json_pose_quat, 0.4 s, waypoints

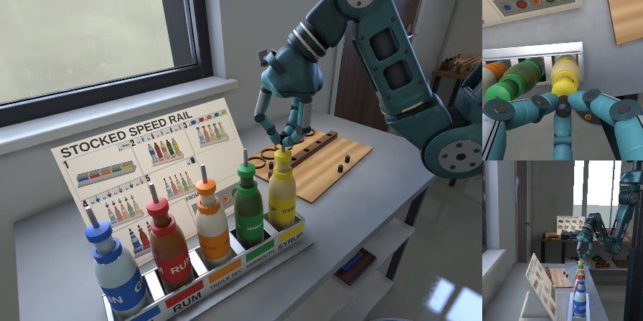R 444 49 273, 12 -4 -99, -90 -43 -9, 9, tips 0 -13 151, 13 7 152, -9 5 150. Base. Camera 293 481 503, 42 -74 -52, -89 -46 -6
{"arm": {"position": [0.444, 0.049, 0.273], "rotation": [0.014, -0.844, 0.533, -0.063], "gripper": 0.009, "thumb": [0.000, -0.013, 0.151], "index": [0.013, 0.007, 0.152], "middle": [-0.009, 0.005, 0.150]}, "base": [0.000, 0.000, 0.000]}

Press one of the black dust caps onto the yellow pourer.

{"arm": {"position": [0.444, 0.048, 0.288], "rotation": [0.013, -0.843, 0.534, -0.061], "gripper": 0.018, "thumb": [0.000, -0.019, 0.152], "index": [0.017, 0.010, 0.152], "middle": [-0.014, 0.008, 0.150]}}
